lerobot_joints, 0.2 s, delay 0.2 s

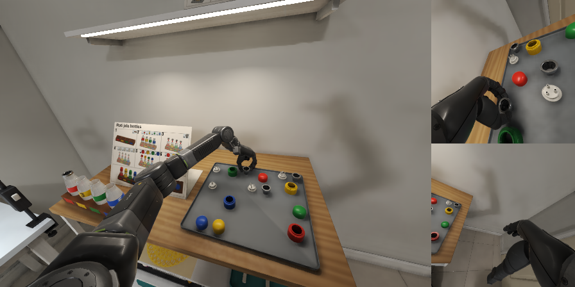R joints 123 35 -60 97 84 -115 58, 448 -158 408, 0 0 -100, 100 0 0, 96, tips 15 -12 123, 21 106 124, 4 106 125, -13 107 122, -28 104 102. L joints 74 46 -54 62 83 -66 -27, 648 345 35, -1 0 -100, -83 56 1, 29, tips 15 -24 124, 24 -67 125, 6 -68 125, -10 -40 60, -21 -40 54. Torso joints 217. Base. Camera 125 60 509, 65 58 -49, 63 -77 -7
{"right_j1.pos": 123.2, "right_j2.pos": 34.9, "right_j3.pos": -59.5, "right_j4.pos": 96.9, "right_j5.pos": 83.6, "right_j6.pos": -115.1, "right_j7.pos": 58.3, "right_grip.pos": 100, "right_thumb_x.pos": 14.9, "right_thumb_y.pos": -12.1, "right_thumb_z.pos": 123.1, "right_index_x.pos": 21.1, "right_index_y.pos": 105.7, "right_index_z.pos": 124.2, "right_middle_x.pos": 3.9, "right_middle_y.pos": 106.3, "right_middle_z.pos": 125.3, "right_ring_x.pos": -12.5, "right_ring_y.pos": 106.7, "right_ring_z.pos": 121.6, "right_little_x.pos": -28.2, "right_little_y.pos": 104.4, "right_little_z.pos": 102.2, "left_j1.pos": 74.2, "left_j2.pos": 45.6, "left_j3.pos": -53.7, "left_j4.pos": 62.0, "left_j5.pos": 82.8, "left_j6.pos": -66.1, "left_j7.pos": -27.0, "left_grip.pos": 30, "left_thumb_x.pos": 14.8, "left_thumb_y.pos": -24.0, "left_thumb_z.pos": 123.9, "left_index_x.pos": 23.5, "left_index_y.pos": -67.3, "left_index_z.pos": 125.0, "left_middle_x.pos": 6.3, "left_middle_y.pos": -67.8, "left_middle_z.pos": 125.3, "left_ring_x.pos": -9.9, "left_ring_y.pos": -39.9, "left_ring_z.pos": 59.9, "left_little_x.pos": -21.3, "left_little_y.pos": -40.0, "left_little_z.pos": 54.1, "t1.pos": 216.9, "forward.pos": 0.0, "left.pos": 0.0, "turn_left.pos": 0.0}

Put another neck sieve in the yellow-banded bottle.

{"right_j1.pos": 123.2, "right_j2.pos": 35.0, "right_j3.pos": -59.5, "right_j4.pos": 96.9, "right_j5.pos": 83.6, "right_j6.pos": -115.1, "right_j7.pos": 58.3, "right_grip.pos": 100, "right_thumb_x.pos": 14.9, "right_thumb_y.pos": -12.0, "right_thumb_z.pos": 123.1, "right_index_x.pos": 21.1, "right_index_y.pos": 105.6, "right_index_z.pos": 124.3, "right_middle_x.pos": 3.9, "right_middle_y.pos": 106.3, "right_middle_z.pos": 125.3, "right_ring_x.pos": -12.6, "right_ring_y.pos": 106.7, "right_ring_z.pos": 121.6, "right_little_x.pos": -28.2, "right_little_y.pos": 104.3, "right_little_z.pos": 102.2, "left_j1.pos": 77.3, "left_j2.pos": 46.1, "left_j3.pos": -53.1, "left_j4.pos": 63.0, "left_j5.pos": 82.6, "left_j6.pos": -69.7, "left_j7.pos": -25.3, "left_grip.pos": 15, "left_thumb_x.pos": 15.8, "left_thumb_y.pos": -37.6, "left_thumb_z.pos": 120.9, "left_index_x.pos": 22.6, "left_index_y.pos": -60.6, "left_index_z.pos": 123.3, "left_middle_x.pos": 6.2, "left_middle_y.pos": -60.9, "left_middle_z.pos": 123.1, "left_ring_x.pos": -9.9, "left_ring_y.pos": -40.9, "left_ring_z.pos": 56.9, "left_little_x.pos": -21.3, "left_little_y.pos": -41.0, "left_little_z.pos": 52.1, "t1.pos": 217.0, "forward.pos": 0.1, "left.pos": 0.0, "turn_left.pos": 0.0}
